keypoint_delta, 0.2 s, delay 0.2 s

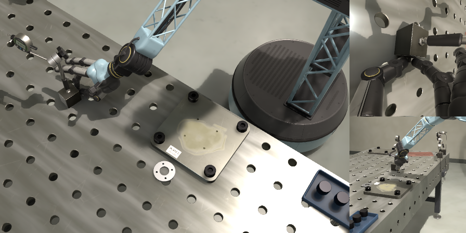R -284 1263 830, -70 71 6, -57 -62 54, 5, tips 0 -10 174, 30 102 173, 0 18 178, -30 100 174. Camera 1298, 3 87 50, 100 -3 0

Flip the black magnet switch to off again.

R499502501499498500504505495t500508496i500494503m500480492r500494503
